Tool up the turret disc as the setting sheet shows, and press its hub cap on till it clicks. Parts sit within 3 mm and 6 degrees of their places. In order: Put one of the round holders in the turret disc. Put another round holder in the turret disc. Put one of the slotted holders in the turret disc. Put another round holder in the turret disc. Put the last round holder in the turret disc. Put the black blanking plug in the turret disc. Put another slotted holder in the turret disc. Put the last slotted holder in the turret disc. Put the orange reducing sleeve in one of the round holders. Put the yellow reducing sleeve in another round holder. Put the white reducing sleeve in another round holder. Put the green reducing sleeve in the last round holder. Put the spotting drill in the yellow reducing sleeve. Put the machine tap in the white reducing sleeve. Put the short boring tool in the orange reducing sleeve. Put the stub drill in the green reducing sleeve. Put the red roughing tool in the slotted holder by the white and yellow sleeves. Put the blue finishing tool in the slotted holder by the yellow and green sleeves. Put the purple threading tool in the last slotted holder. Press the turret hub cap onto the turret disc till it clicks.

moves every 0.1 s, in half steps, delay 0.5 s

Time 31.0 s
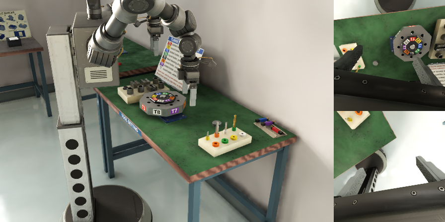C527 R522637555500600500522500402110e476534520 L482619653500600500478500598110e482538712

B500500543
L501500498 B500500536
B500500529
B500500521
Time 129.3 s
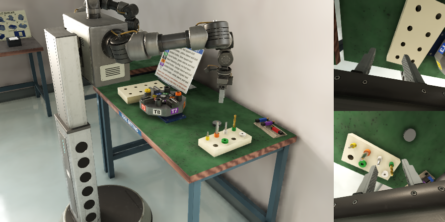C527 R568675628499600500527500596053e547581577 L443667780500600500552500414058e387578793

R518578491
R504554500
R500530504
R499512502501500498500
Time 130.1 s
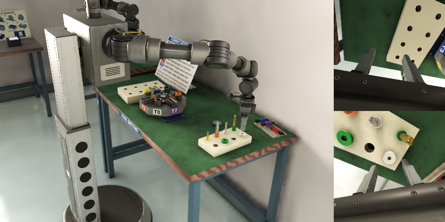C527 R591702610499600500532500595053e548601578 L443667780500600500552500414058e388578793

hold
hold
R499500502
hold
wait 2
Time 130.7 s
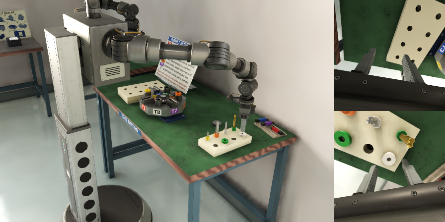C527 R591703610500600500533500595053e548602578 L443667780500600500552500414058e388578793

R500512500
R498528499
R498540499
R499542502
R499534502
R500522500
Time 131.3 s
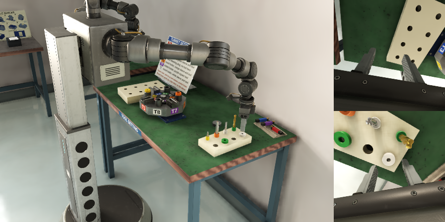C527 R591703611500600500533500595053e548602579 L443667780500600500552500414058e388578793

R500510500
hold
hold
R500500500500500500460
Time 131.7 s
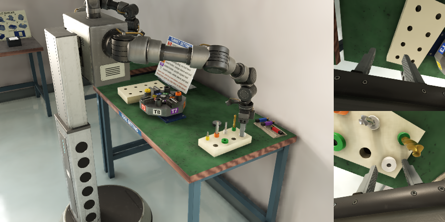C527 R591711611500600500533500595053e548606581 L443667780500600500552500414058e388578793

R500500500500500500460
R500500500500500500460
R500500500500500500460
R500498500500500500468
hold
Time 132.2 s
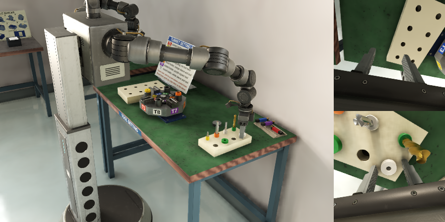C527 R591713611500600500532500595053e548609581 L443667780500600500552500414058e388578793

hold
hold
hold
hold
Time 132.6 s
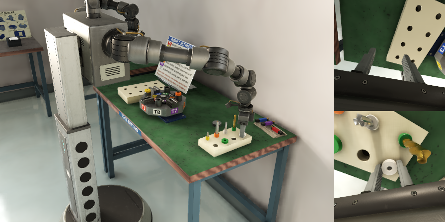C527 R591713611500600500532500595032e548609582 L443667780500600500552500414058e388578793

hold
hold
R501498498
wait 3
R500482500
R500462500
R499436502
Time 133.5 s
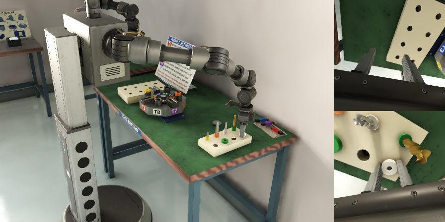C527 R591713610500600500532500595032e548608582 L443667780500600500552500414058e388578793

R496416503
R486390509e498422470
R472372515
R450370530
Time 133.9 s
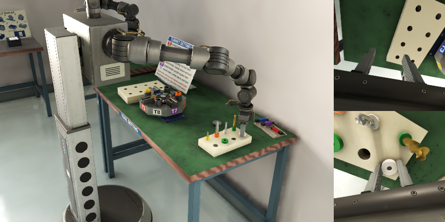C527 R591711610500600500533500595032e548608581 L443667780500600500552500414058e388578793

R427380545
R406404559
R391428569e493448505
R378454576e496450525
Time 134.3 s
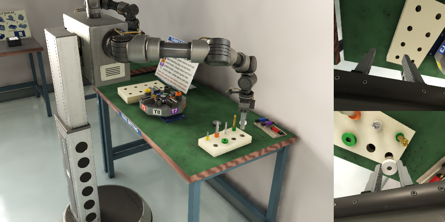C527 R590693611500600501532499595032e548597576 L443667780500600500552500414058e388578793

R372472580e500460543
R369490582
R368502584
R369512582
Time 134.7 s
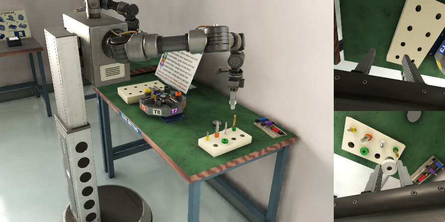C527 R575671620501600500533499595032e546583570 L443667780500600500552500414058e388578793

R369518582e505502607
R369520582e498504623
R369520580e489504632
R369520580
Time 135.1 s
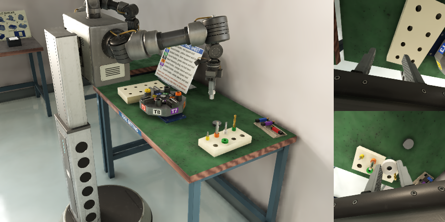C527 R547666638501600500533500595032e546576581 L443667780500600500552500414058e388578793

R372520580
R375522579
R382526573
R399532562
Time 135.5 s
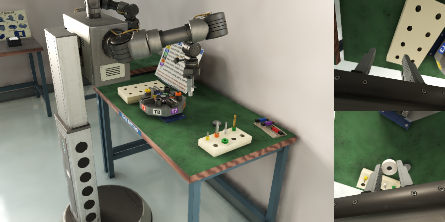C527 R525670652501600500533500595032e546576597 L443667780500600500552500414058e388578793

R423538548e455532589
R456538527
R484530509
R497516501
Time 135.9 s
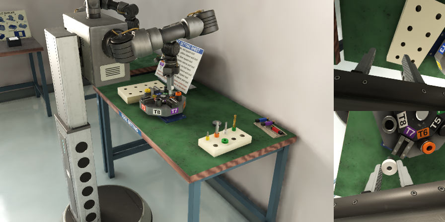C527 R500674667500600500532500595032e541579626 L443667780500600500552500414058e388578793

hold
hold
R498500499
hold
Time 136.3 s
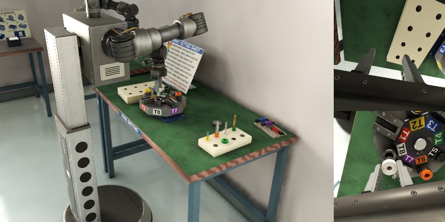C527 R486681676500600500533500595032e532585645 L443667780500600500552500414058e388578793

R501504498
R500512500
R500518500
R500520500
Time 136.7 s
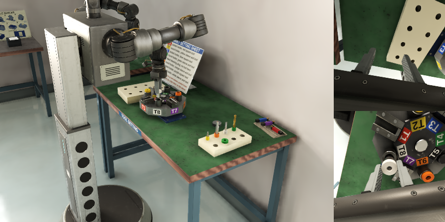C527 R486683676500600500533500595032e531587645 L443667780500600500552500414058e388578793

R500520500
R500524500
R500526500
R500526500
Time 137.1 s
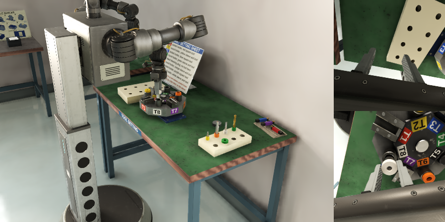C527 R486685676500600500533500595032e531588646 L443667780500600500552500414058e388578793

R498522499
R500516500
R500508500
hold
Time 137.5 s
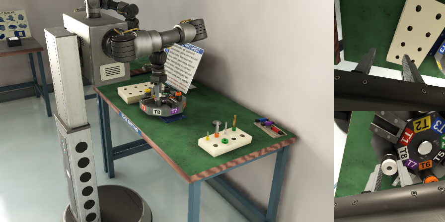C527 R486689676500600500532500595032e531592646 L443667780500600500552500414058e388578793

hold
hold
hold
R498500499
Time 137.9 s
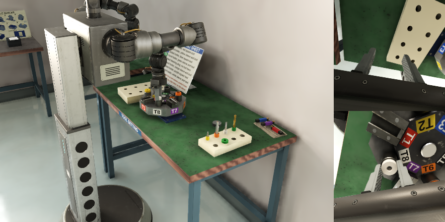C527 R486693676500600500532500595032e531596646 L443667780500600500552500414058e388578793

hold
hold
R498502499500500500514
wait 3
R503492499
R504476497
R517458482500500500507
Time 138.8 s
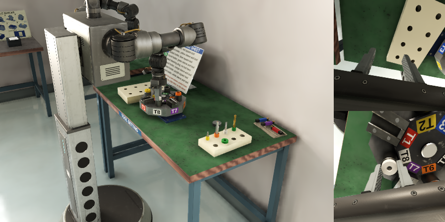C527 R486694676500600500533500595036e531597647 L443667780500600500552500414058e388578793

R540444458e531442446
R569446430
R591460408
R602478396
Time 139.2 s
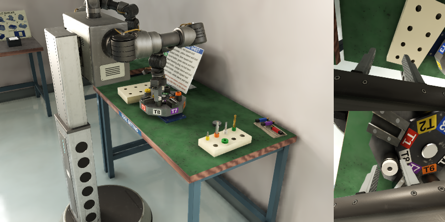C527 R486693676500600500533500595046e531596646 L443667780500600500552500414058e388578793

R607488391
R606492393e533490334
R606494393e519490331
R603496394e504496337
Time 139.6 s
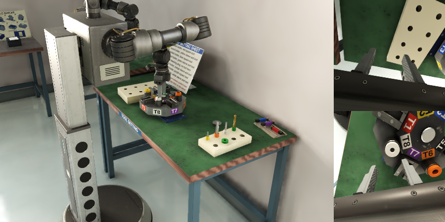C527 R495683666500600500532500595053e540586630 L443668780500600500552500414058e388578793

R605496395e493502347
R606500393e482506359
R606506393e474510369
R605514395e471518388
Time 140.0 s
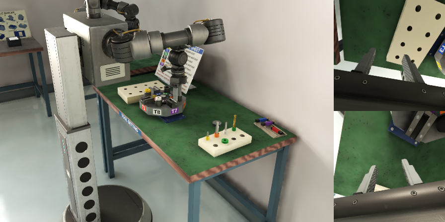C527 R514681648500600500532500595053e547584605 L443667780500600500552500414058e387578793

R605524395e471520405
R601540399e476524431
R591558408e482538452
R572572427e491550470
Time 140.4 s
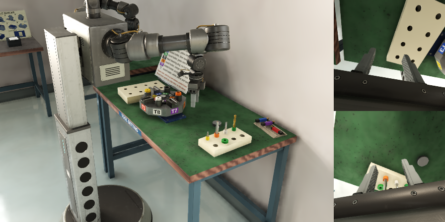C527 R535680627500600500533500595053e547584573 L443667780500600500552500414058e387578793

R550582452
R526572476
R510552494
R501528503
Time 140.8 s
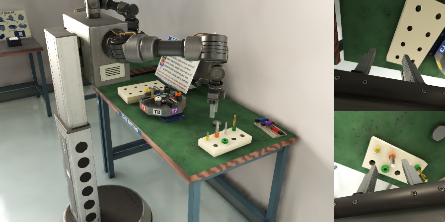C527 R556685606499600501533500595053e541588554 L443667780500600500552500414058e387578793

R498512504
hold
hold
hold
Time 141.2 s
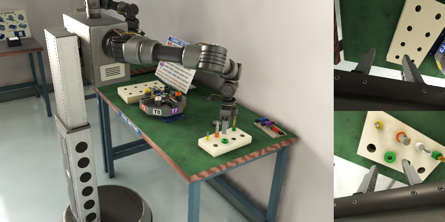C527 R567699595499600500533500595053e540597551 L443667779500600500552500414058e387578793

hold
R501500503
hold
hold
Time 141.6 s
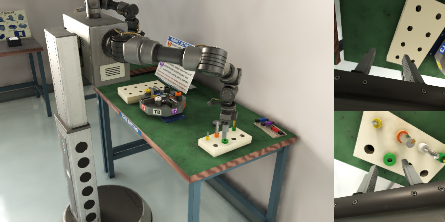C527 R567703595500600500533500595053e541599552 L443667780500600500552500414058e388578793

hold
R500512500
R500526500
R500538500
R500542500
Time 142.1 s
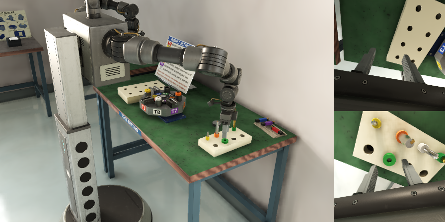C527 R567703595500600500533500595053e541599552 L443667780500600500552500414058e388578793

R500536500
R500522500
R500510500
hold
R500500500
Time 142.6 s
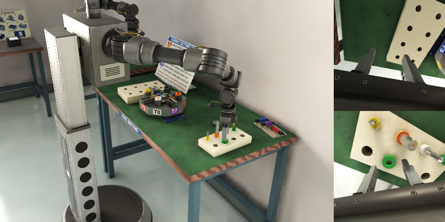C527 R567708595500600500532500595053e541602553 L443667780500600500552500414058e388578793

R500500500500500500460
R500500500500500500460
R500500500500500500460
R500500500500500500460
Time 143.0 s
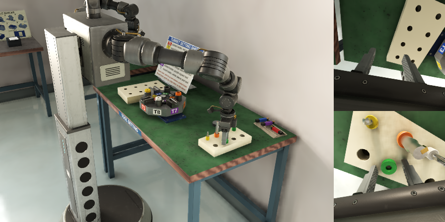C527 R567713595500600500533500595053e542605555 L443667780500600500552500414058e388578793

R499500502500500500468
hold
hold
hold
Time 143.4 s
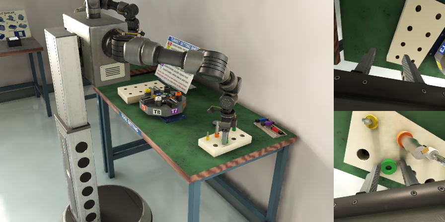C527 R567713595500600500533500595037e542605555 L443667780500600500552500414058e388578793

R500484500
R500466500
R500442500
R498422504e494458481
R493396512e491444482
R484380526
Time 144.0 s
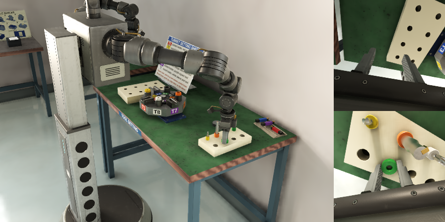C527 R567713595500600500533500595031e542605555 L443667780500600500552500414058e388578793

R473376547
R463384566
R451402589e516440551
R442422605e521434576
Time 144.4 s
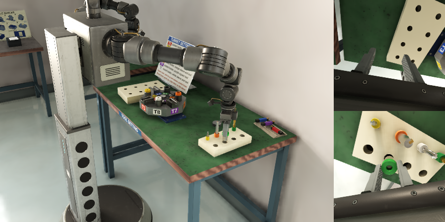C527 R567700596500600500533500595031e541599552 L443667780500600500552500414058e388578793

R436442618e523440594
R433460623e523458607
R432476625e521472615
R430486624e516482624
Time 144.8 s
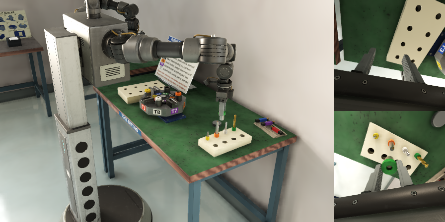C527 R561677605501600500533500595031e540588552 L443667780500600500552500414058e388578793

R429496626e509488633
R431502626
R431506626
R431510626
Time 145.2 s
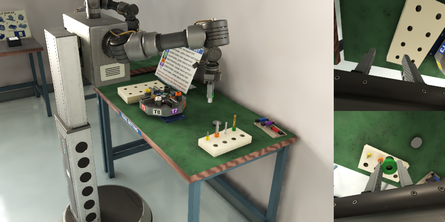C527 R549667629501600500533500595031e544577569 L443667780500600500552500414058e388578793

R429512626e473508637
R430514624e463508634
R432512625
R429512626
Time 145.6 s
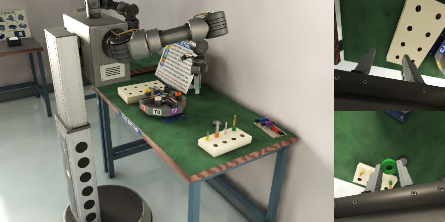C527 R535666653500600500533500595031e546575595 L443667780500600500552500414058e388578793

R430514624
R432514625
R435520619
R439528611e416524600
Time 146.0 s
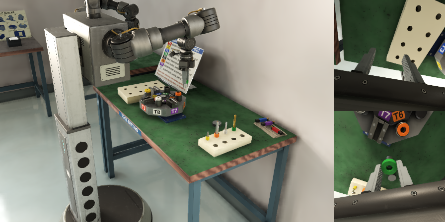C527 R521669678500600500533500595031e541576622 L443667780500600500552500414058e388578793

R452540588
R465544565
R484540535
R496530512
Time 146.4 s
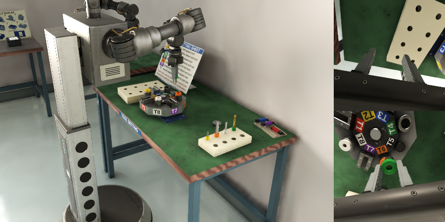C527 R507672703500600499533501595031e529580647 L443667780500600500552500414058e388578793

R503516499
hold
hold
R500498500
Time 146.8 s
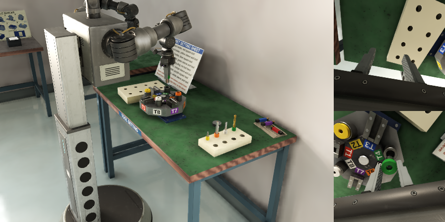C527 R497680720500600500532501595031e514587664 L443667780500600500552500414058e388578793

hold
R501504498
R502512496
R502518496
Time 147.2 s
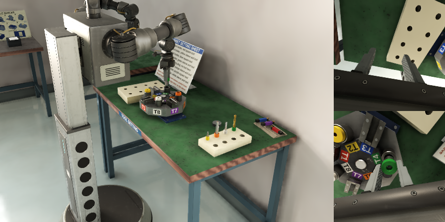C527 R497683721500600500533500595031e512590666 L443667780500600500552500414058e388578793

R501520498
R498520499
R498524499
R500526500
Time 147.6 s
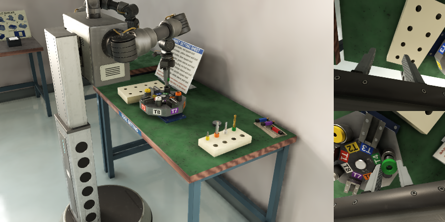C527 R497684721500600500532500595031e512590666 L443667780500600500552500414058e388578793

R501528498
R501522498
R500516500
hold
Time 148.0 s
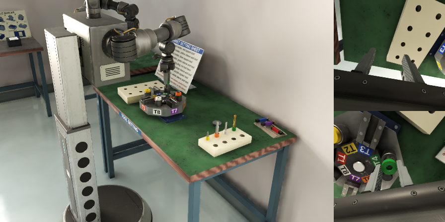C527 R497688720500600500533500595031e512594666 L443667780500600500552500414058e388578793

R498502499
hold
hold
hold
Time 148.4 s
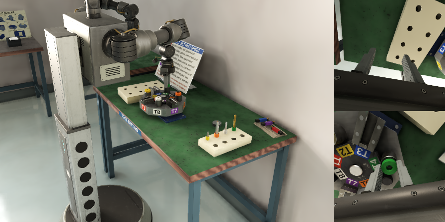C527 R498693720500600500533500595031e512597667 L443667780500600500552500414058e388578793

hold
hold
R499500497
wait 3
R501502498500500500515
hold
hold
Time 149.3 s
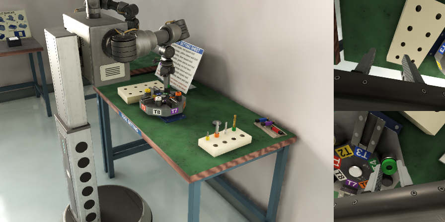C527 R497694720500600500533500595031e512598667 L443667780500600500552500414058e388578793

hold
hold
R499488497
R500474496501500498490
R511462474
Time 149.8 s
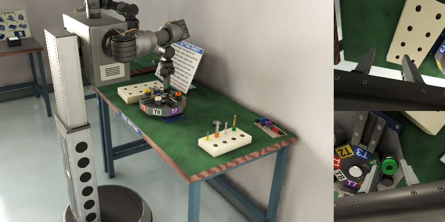C527 R498694720500600500533500595046e512598667 L443667780500600500552500414058e388578793

R524458442500500500500
R539468405e575462426
R549484381
R554498368
R555502366
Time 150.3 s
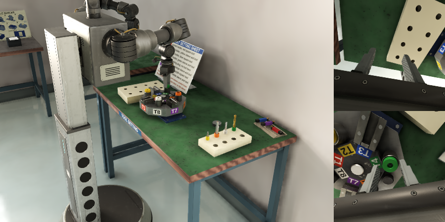C527 R498691719501600500533499595037e512596666 L443667780500600500552500414058e388578793

R555506366
R553506365e562494379
R552508367e552492376
R553506365
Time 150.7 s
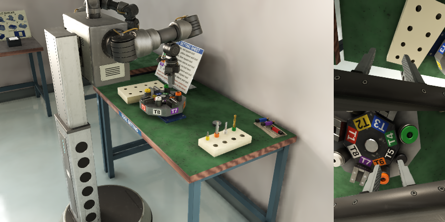C527 R506686700501600501533499595036e526590653 L443667780500600500552500414058e387578793

R553508365
R554506368
R554508368e514500358
R554506368e502498354
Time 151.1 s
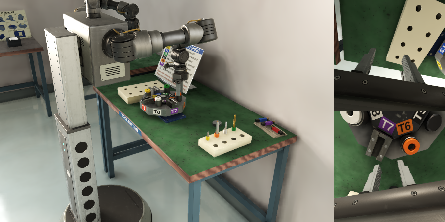C527 R518687671501600501533499595036e543588623 L443667780500600500552500414058e388578793

R555506366e491498355
R552506367
R551510369
R550514375e461530364
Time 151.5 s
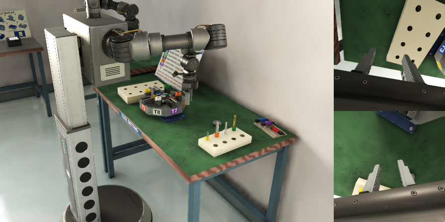C527 R527688647500600501533499595036e548589602 L443667780500600500552500414058e388578793

R543524394
R533532416
R521536448
R511530479
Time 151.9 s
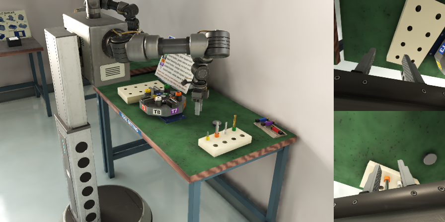C527 R538689621500600501532499595036e547589573 L443667780500600500552500414058e387578793

R504520497
hold
hold
R498500499
